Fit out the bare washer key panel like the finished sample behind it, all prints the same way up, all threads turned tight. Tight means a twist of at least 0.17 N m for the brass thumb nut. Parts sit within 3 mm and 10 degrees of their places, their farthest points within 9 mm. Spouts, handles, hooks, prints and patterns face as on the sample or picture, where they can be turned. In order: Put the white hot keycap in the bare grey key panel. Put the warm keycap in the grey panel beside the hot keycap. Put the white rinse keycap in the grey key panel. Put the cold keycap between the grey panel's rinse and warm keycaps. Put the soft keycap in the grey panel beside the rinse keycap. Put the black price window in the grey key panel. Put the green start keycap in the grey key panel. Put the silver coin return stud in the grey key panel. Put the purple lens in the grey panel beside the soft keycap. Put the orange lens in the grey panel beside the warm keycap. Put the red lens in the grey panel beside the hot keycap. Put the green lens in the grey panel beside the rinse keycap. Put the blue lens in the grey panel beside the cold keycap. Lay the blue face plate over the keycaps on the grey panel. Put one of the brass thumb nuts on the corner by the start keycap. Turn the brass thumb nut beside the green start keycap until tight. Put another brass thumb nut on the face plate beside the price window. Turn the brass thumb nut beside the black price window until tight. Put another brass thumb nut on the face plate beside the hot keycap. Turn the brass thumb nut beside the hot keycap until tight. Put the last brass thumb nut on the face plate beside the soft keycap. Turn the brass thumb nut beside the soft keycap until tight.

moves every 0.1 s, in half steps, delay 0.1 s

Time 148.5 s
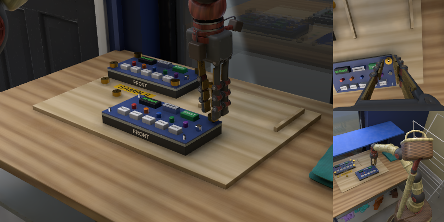C525 R522626526505600506568501427030e466512442

hold
R499502498
R500506497
R500506497
R500502497
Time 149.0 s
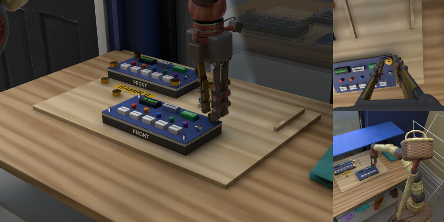C525 R522627526505600506568501427030e467513442

hold
R497498497500500500486
hold
hold
R500496497
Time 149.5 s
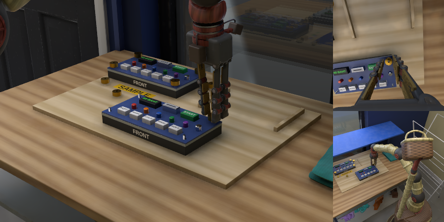C525 R522628526505600506568501427030e467513443

hold
hold
hold
R500496497500500500492
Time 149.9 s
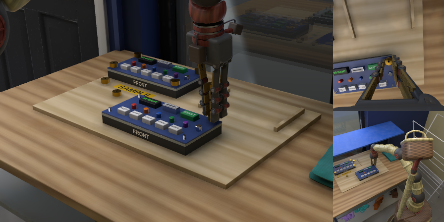C525 R522628526504600506568501427022e467513443

hold
hold
R500496497501524502500
R500498497503550503500
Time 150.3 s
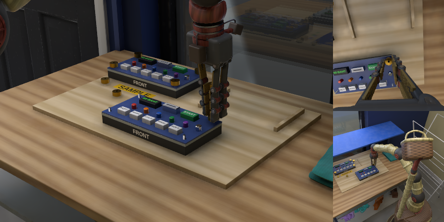C525 R522628526504600506567501426022e467513443

R500498497505582503500
R500498497507604505500
R500498497507618505500
R500498497507620508500
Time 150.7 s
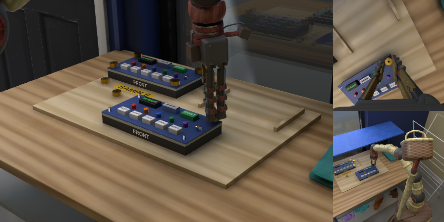C525 R522628526505600505514505401022e467513443

R500498497508620506500
R500498497508620506500
R499498496508620506500
R499498496508618506500
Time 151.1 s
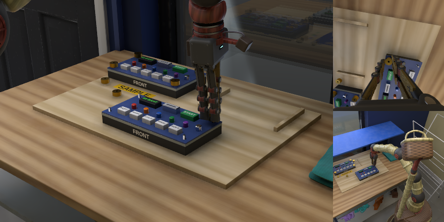C525 R522628526505600505436507424022e467513443

R499498496508618506500
R499498496507620508500
R497496497507620508500
R499496498505620509500
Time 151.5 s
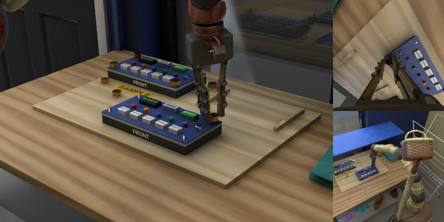C525 R522628526505600506400506496022e466513442

R499496498507620508500
R499496498507620508500
R499496498508620506500
R499496498509620508500
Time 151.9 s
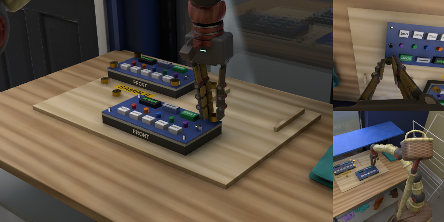C525 R522628526505600505430501571022e467513443

R499496498509620508500
R499496498509620508500
R499496498508620506500
R499496498510620505500
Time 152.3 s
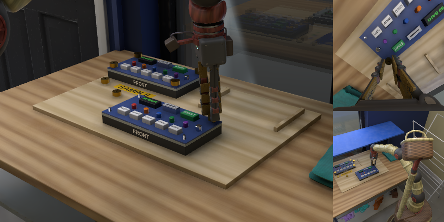C525 R522628526505600504506495600022e467513443

R499496498510620505500
R500496500510618505500
R500496500508618506500
R500496500508620506500
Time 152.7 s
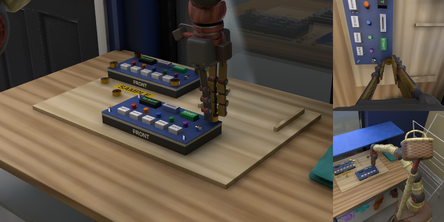C525 R522628526505600505577493563022e467513443

R500496500508620506500
R502496499507616505510
R502496499507592505507
R502494499505564503500
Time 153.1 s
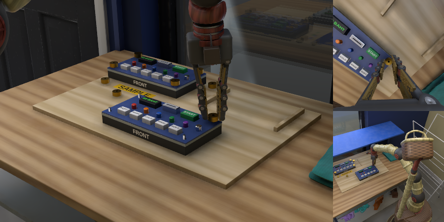C525 R522628526505600505599496487022e467513443

hold
R500494497500498500500
R499496496499470498500
R497496497497446497500
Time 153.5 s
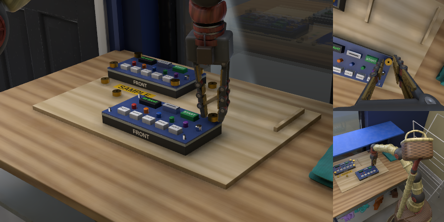C525 R522628526505600505596497473029e467513443

R499496498496416495500
R500496497495388494500
R500496497493374492500
R499496496493372492500
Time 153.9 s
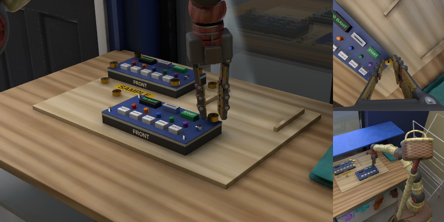C525 R522628526505600505594494534029e467513443

R499496496493372492500
R500496497493372492500
R500496497493372492500
R499496498492372494500
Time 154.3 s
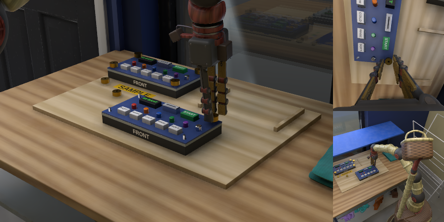C525 R522628526505600506532493595029e466513443

R500496497492372494500
R500496497495372494500
R500496497495372494500
R500496497493372492500
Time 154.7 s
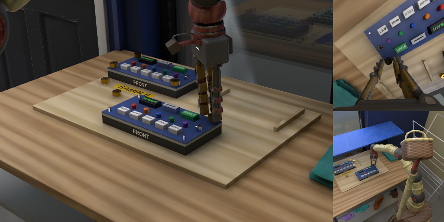C525 R522628526505600506447498584029e467513442

R499496498493372492500
R499498498493372492500
R500496497493372492500
R500496497493370492500
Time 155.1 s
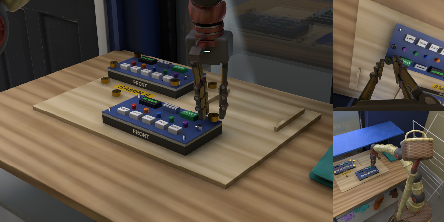C525 R522628526505600506401504512029e467513443

R500496497493370492500
R499496498493372492500
R499496498493372492500
R499496498493372492500
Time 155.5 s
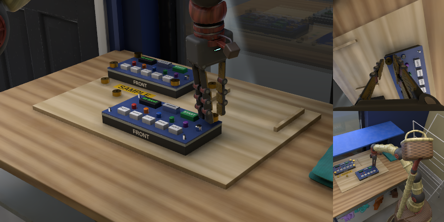C525 R522628526505600506429507430029e467513443

R500496497493372492500
R500496497493372492500
R497496497493372492500
R497498497493376492487
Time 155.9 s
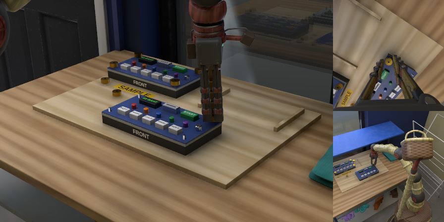C525 R522628526505600506510505401029e467513443

R497496497495402494500
R500496497497434497500
R500496497499466498500
hold
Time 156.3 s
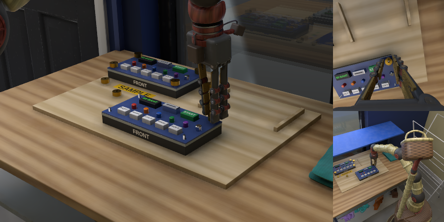C525 R522628526505600506566501425028e467513443

R499496498500498500500
hold
hold
R499496498500500500492
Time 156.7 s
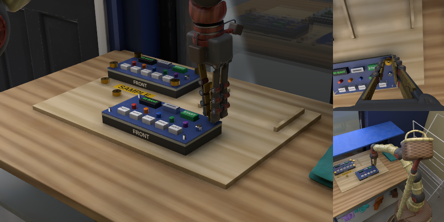C525 R522628526505600506568501426023e467513443

hold
hold
R499496498501524502500
R500496497503550503500
R500496497504582505500
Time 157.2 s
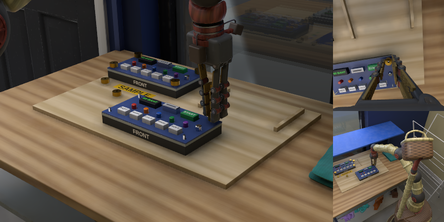C525 R522628526505600505560501420022e467513443

R499496498508604506500
R499496498508618506500
R499496498508620506500
R499496498508620506500
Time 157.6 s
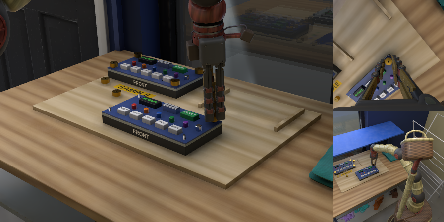C525 R522628526505600505492505400022e467513443

R499496498508620506500
R499496498510620505500
R499496498508620506500
R499496498508618506500
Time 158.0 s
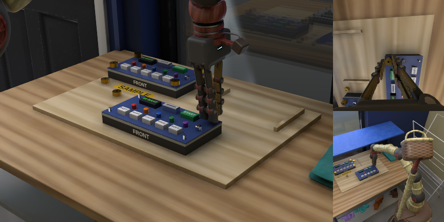C525 R522628526505600505421507439022e467513443

R499496498508620506500
R499496498508620506500
R500496500508620506500
R500496500508620506500
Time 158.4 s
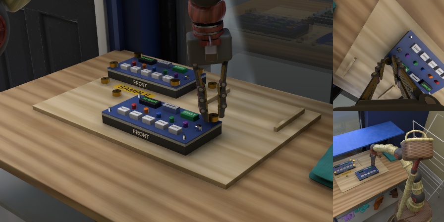C525 R522628526505600505402504517022e467513443

R500496500508620506500
R502496499509620508500
R502496499509620508500
R500496497508620506500
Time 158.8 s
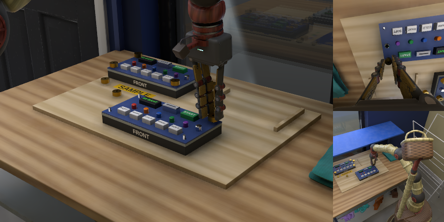C525 R522628526505600505446499584022e467513443

R500496497508620506500
R500496497510618505500
R500496497510620505500
R500496497507620505500
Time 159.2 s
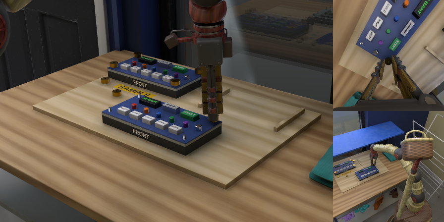C525 R522628526505600505526494596022e467513443

R500496497508620506500
R500496497508620506500
R500496497508620506500
R500496497507620505500
